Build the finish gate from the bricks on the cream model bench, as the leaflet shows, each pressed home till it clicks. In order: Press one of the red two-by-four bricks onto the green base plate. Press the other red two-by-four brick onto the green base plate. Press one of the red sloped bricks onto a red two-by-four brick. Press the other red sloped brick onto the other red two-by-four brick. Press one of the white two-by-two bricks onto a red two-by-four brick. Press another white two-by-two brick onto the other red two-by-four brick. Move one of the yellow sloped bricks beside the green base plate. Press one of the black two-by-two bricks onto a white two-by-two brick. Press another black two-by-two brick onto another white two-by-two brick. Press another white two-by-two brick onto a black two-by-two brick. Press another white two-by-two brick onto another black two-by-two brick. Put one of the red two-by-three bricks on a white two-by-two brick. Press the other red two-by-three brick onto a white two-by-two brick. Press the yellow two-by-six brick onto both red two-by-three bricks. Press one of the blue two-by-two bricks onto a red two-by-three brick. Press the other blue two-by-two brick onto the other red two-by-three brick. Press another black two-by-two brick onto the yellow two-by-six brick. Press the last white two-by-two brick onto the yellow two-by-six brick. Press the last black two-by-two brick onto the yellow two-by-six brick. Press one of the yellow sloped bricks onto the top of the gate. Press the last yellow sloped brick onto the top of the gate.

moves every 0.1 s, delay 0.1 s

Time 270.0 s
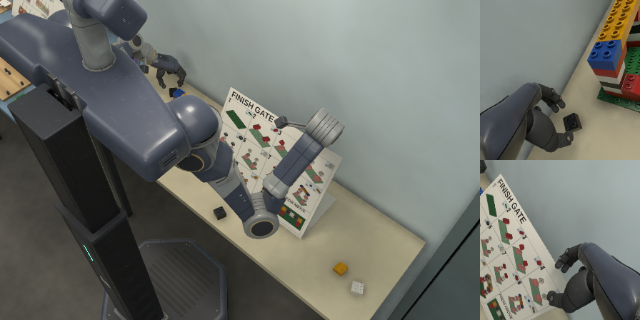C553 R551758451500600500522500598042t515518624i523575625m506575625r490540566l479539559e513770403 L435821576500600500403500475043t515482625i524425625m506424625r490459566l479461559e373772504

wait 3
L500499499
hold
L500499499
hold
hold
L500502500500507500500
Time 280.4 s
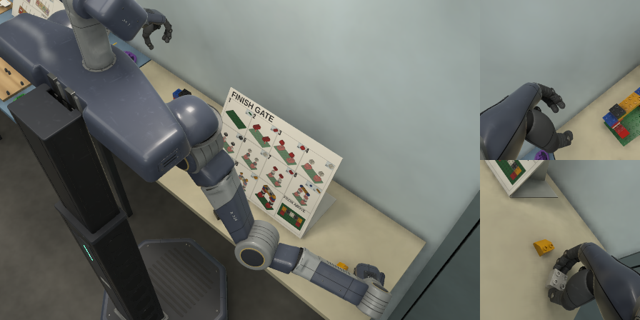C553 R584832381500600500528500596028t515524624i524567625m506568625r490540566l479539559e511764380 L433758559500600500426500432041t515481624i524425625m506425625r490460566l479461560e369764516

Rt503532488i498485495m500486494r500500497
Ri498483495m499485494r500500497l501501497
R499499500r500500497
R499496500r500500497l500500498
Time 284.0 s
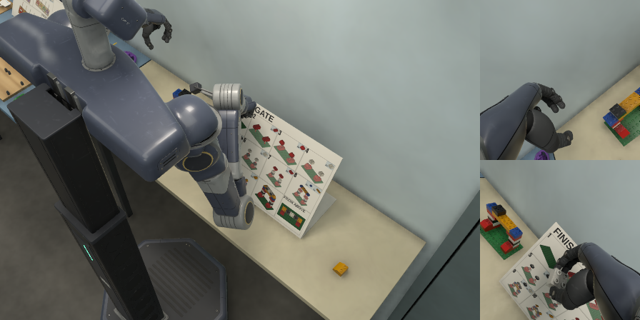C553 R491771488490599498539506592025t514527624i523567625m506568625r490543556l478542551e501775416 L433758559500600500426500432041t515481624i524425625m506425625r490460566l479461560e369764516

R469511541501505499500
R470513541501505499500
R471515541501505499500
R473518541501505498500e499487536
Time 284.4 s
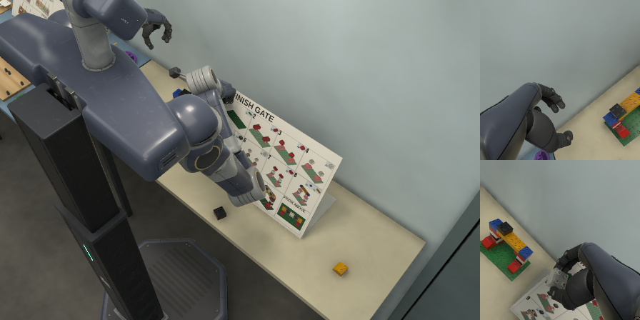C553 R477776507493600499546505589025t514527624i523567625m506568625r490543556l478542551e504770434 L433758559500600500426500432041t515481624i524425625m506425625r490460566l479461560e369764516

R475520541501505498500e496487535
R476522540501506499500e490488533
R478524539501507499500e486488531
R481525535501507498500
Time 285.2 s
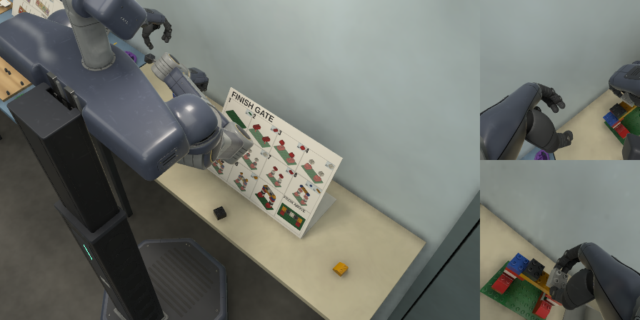C553 R459796537500600500561500579025t514527624i523567625m506568625r490543556l478542551e493761457 L433758559500600500426500432041t515481624i524425625m506425625r490460566l479461560e369764516

R501503500500502500500
R502500498
hold
hold
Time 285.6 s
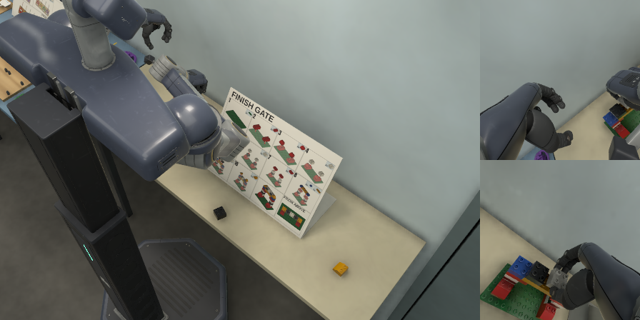C553 R459798538500600500563500577025t514527624i523567625m506568625r490543556l478542551e492761457 L433758559500600500426500432041t515481624i524425625m506425625r490460566l479461560e369764516

hold
hold
R501500498
hold
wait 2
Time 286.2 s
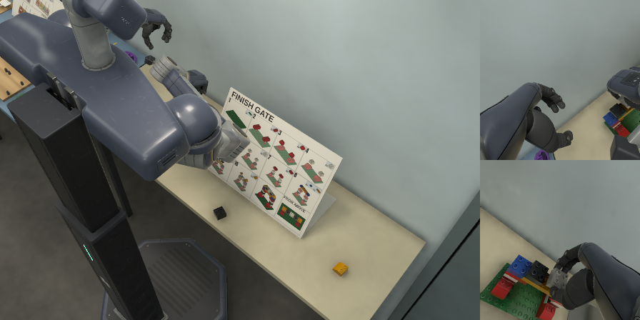C553 R460798538500600500563500577025t514527624i523567625m506568625r490543556l478542551e493761457 L433758559500600500426500432041t515481624i524425625m506425625r490460566l479461560e369764516

R498502500
R495504501
R496504501501500500500
R497504501
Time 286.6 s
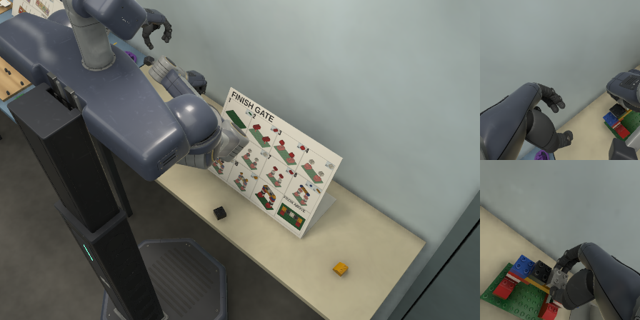C553 R458800538500600501563499577025t514527624i523567625m506568625r490543556l478542551e492761457 L433758559500600500426500432041t515481624i524425625m506425625r490460566l479461560e369764516

R497502498
R497500496
R499500498
R501500501
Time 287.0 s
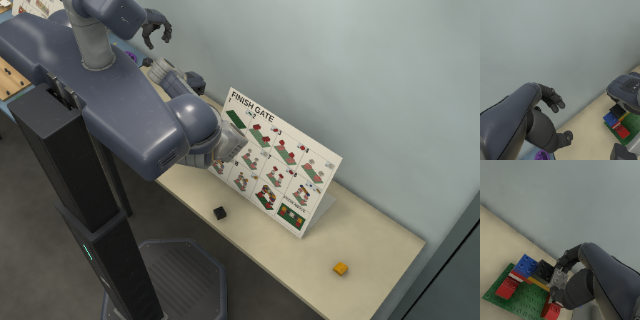C553 R457800538500600501563499577025t514527624i523567625m506568625r490543556l478542551e491761457 L433758559500600500426500432041t515481624i524425625m506425625r490460566l479461560e369764516

R500500500
R499500497
R500500498
R502500500
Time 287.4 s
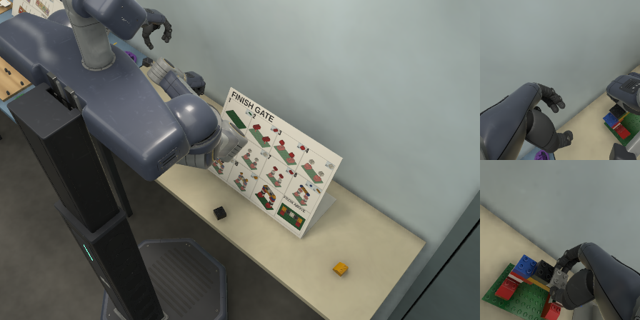C553 R457801538500600501563499577025t514527624i523567625m506568625r490543556l478542551e491761457 L433758559500600500426500432041t515481624i524425625m506425625r490460566l479461560e369764516

R502501500
R501502498
R500506498
R500509498
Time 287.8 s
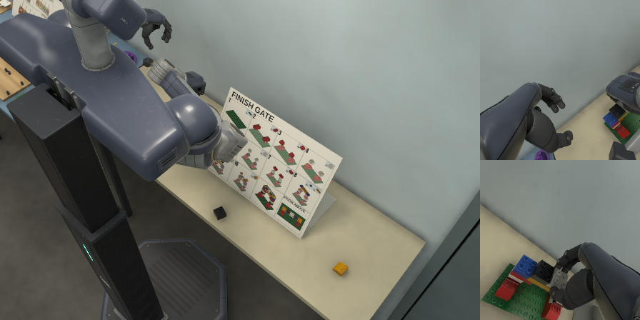C553 R457801539500600501563499577025t514527624i523567625m506568625r490543556l478542551e491761457 L433758559500600500426500432041t515481624i524425625m506425625r490460566l479461560e369764516

hold
R501506498
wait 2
R500509498
R500510498t503523493i499488497m500488496
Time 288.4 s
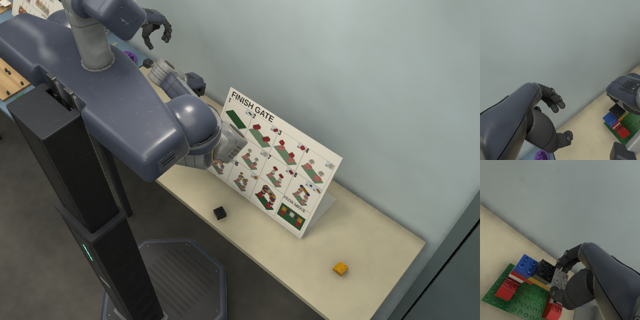C553 R457802539500600502563499577025t514527624i523567625m505567624r490543556l478542551e491762457 L433758559500600500426500432041t515481624i524425625m506425625r490460566l479461560e369764516

R501506498t501508498i500496499m500496499
R500502498t500499500i500501500m500501500 L500500500
R500500498t500498500i500502500m500502500
R500497498t500498500i500504500m500503500
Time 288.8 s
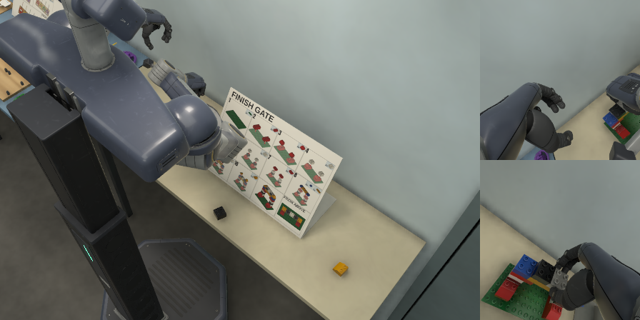C553 R457802539500600501563499577029t514524624i523568625m506569625r490543556l478542551e491762457 L433758559500600500426500432041t515481624i524425625m506425625r490460566l479461560e369764516

R500493497t500497500i500504500m500504500
R500489498t501493500i500506500m500506500r500498504l501498502
R500485498t501495500i500504500m500504500l501497503e503493506
R500481497i500503500r500498507l500498506
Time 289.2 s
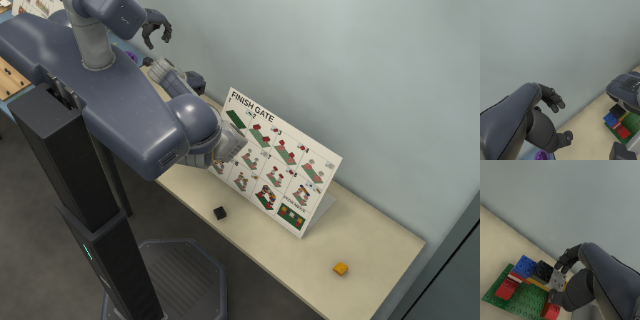C553 R458799538500600501563499577037t514521624i523573625m506573625r490542557l478541552e491761457 L433758559500600500426500432041t515481624i524425625m506425625r490460566l479461560e369764516

R502482489500502499500r500500504
R503486478499504498500r500500502l500500503
R505487464499504497500r500500502l501500502
R508487455499505497500r500499503
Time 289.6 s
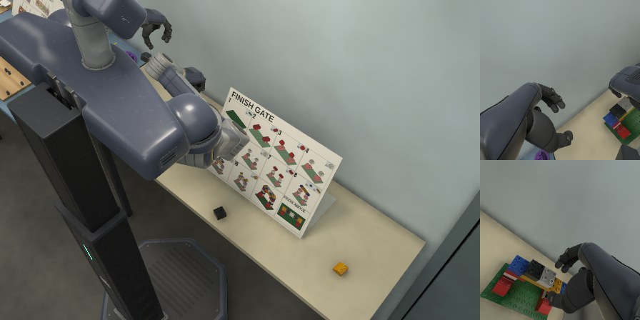C553 R458792534502600500565499576042t515518624i523576625m506575625r490541563l478539557e492761457 L433758559500600500426500432041t515481624i524425625m506425625r490460566l479461560e369764516

R509489450499506496500r500500502l500500502
R509491449498506496500r500500502l500500501e505513479
R507495455498505497500e498516476
R506497462499504497500e475525463
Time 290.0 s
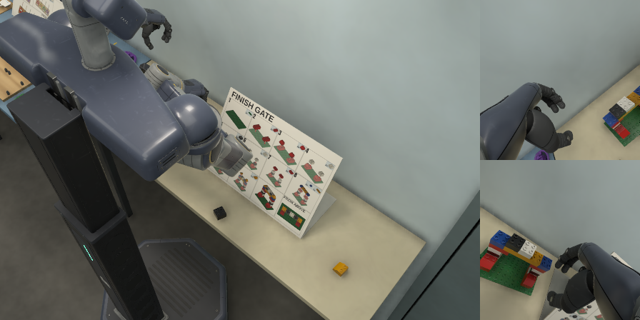C553 R462787513506600499571496570042t515518624i523576625m506575625r490540565l479539559e495767448 L433758559500600500426500432041t515481624i524425625m506425625r490460566l479461560e369764516

R506498463498504497500e459528452
R509502457497506496500e460523447
R511505452498507496500e470515446
R511507460498506496500e484508456
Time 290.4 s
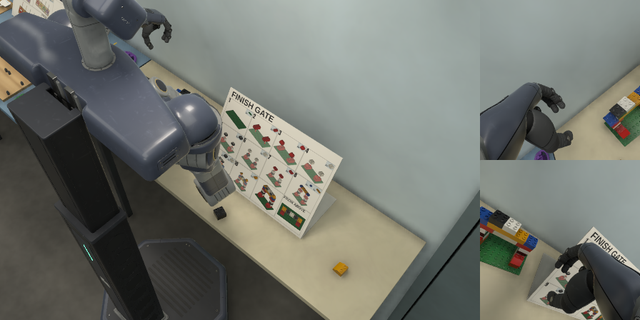C553 R466787493510599496577495564042t515518624i523576625m506575625r490540566l479539560e478779422 L433758559500600500426500432041t515481624i524425625m506425625r490460566l479461560e369764516

R509508472498504496500e495503471
R507508479499504497500e499502479
R505508479499504498500e500501480
R506509475498503498500
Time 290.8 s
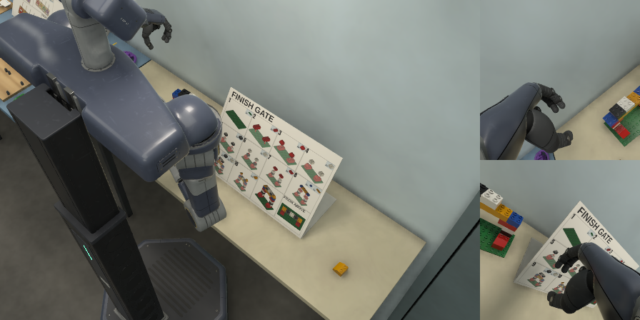C553 R470790481514599493581492558042t515518624i523576625m506575625r490540566l479539560e477780410 L433758559500600500426500432041t515481624i524425625m506425625r490460566l479461560e369764516

R510516466498504499500
R514523458499504501500e520493454
R517525455499504502500
R518525455498504502500
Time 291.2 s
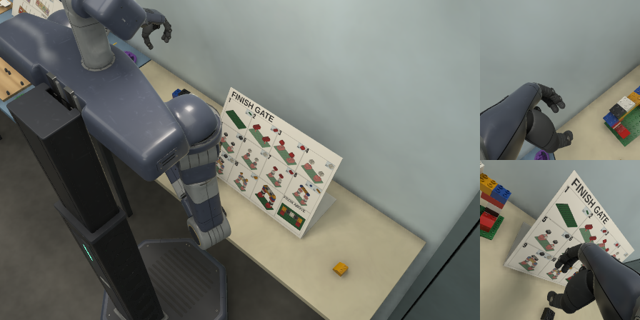C553 R474797468514598490584493554042t515518624i523576625m506575625r490540566l479539560e482778397 L433758559500600500426500432041t515481624i524425625m506425625r490460566l479461560e369764516

R517526456498504502500
R515528460498504502500
R512531468498504502500
R509531477499504502500
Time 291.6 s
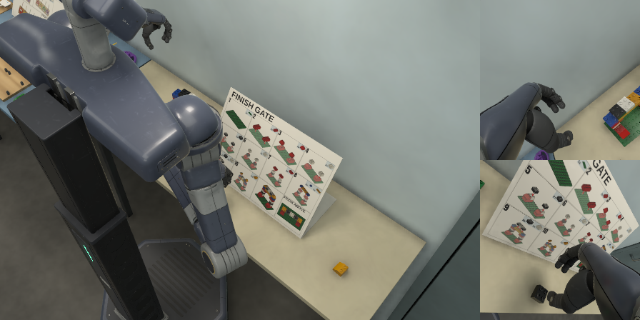C553 R482809449511599487587497549042t515518624i523576625m506575625r490540566l479539560e492769375 L433758559500600500426500432041t515481624i524425625m506425625r490460566l479461560e369764516

R505526488
R502519495499501500500
R500510498
hold
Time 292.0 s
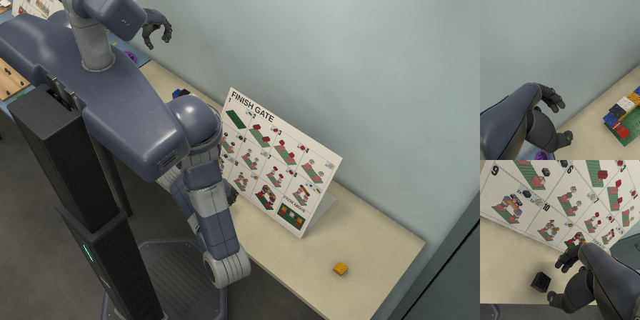C553 R484821443508598484589500546042t515518624i523576625m506575625r490540566l479539560e493765369 L433758559500600500426500432041t515481624i524425625m506425625r490460566l479461560e369764516

hold
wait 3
R499500500
hold
hold
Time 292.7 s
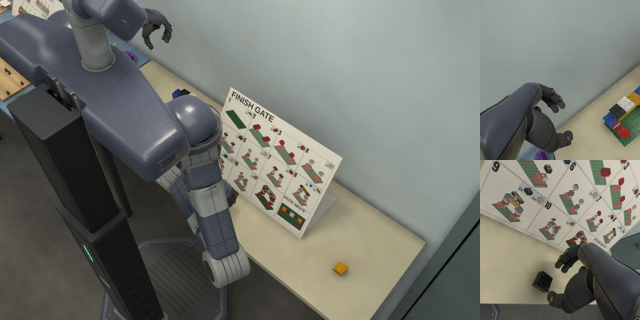C553 R484821443508598484589500546042t515518624i523576625m506575625r490540566l479539560e493765369 L433758559500600500426500432041t515481624i524425625m506425625r490460566l479461560e369764516

R499506500501499501500e504500501
R498514500e504500502
R499518499500499500500
R499519500t500504500i500496500m501497500
